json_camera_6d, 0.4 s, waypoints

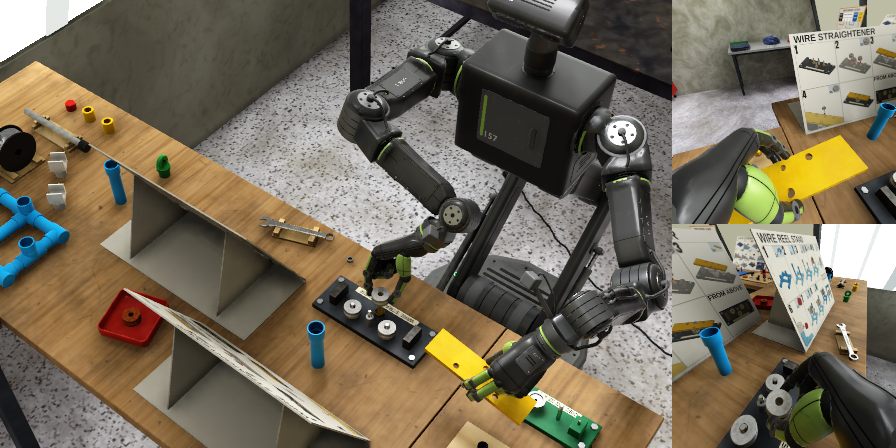R 88 136 1818, -23 93 27, -89 -32 33, 18, tips 16 23 124, 15 68 125, 6 45 63, -10 43 56, -22 42 51. L 253 261 1618, -40 33 85, 63 -58 52, 51, tips 15 -15 124, 24 -80 126, 6 -81 126, -10 -43 56, -22 -41 51. Base. Camera 1497, -2 -68 -73
{"right": {"position": [0.088, 0.136, 1.818], "rotation": [-0.393, 0.162, -0.905, -0.889, -0.317, 0.330], "gripper": 0.018, "thumb": [0.016, 0.023, 0.124], "index": [0.015, 0.068, 0.125], "middle": [0.006, 0.045, 0.063], "ring": [-0.010, 0.043, 0.056], "little": [-0.022, 0.042, 0.051]}, "left": {"position": [0.253, 0.261, 1.618], "rotation": [-0.667, -0.745, -0.026, 0.627, -0.579, 0.522], "gripper": 0.051, "thumb": [0.015, -0.015, 0.124], "index": [0.024, -0.080, 0.126], "middle": [0.006, -0.081, 0.126], "ring": [-0.010, -0.043, 0.056], "little": [-0.022, -0.041, 0.051]}, "base": [0.000, 0.000, 0.000]}

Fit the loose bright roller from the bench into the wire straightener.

{"right": {"position": [0.088, 0.138, 1.822], "rotation": [-0.388, 0.163, -0.907, -0.890, -0.323, 0.322], "gripper": 0.003, "thumb": [0.017, 0.037, 0.121], "index": [0.017, 0.054, 0.122], "middle": [0.006, 0.045, 0.063], "ring": [-0.010, 0.043, 0.055], "little": [-0.022, 0.042, 0.051]}, "left": {"position": [0.253, 0.260, 1.617], "rotation": [-0.667, -0.745, -0.026, 0.626, -0.579, 0.522], "gripper": 0.036, "thumb": [0.018, -0.047, 0.116], "index": [0.023, -0.064, 0.123], "middle": [0.006, -0.065, 0.122], "ring": [-0.010, -0.043, 0.055], "little": [-0.021, -0.041, 0.052]}, "base": [0.000, 0.000, 0.000]}
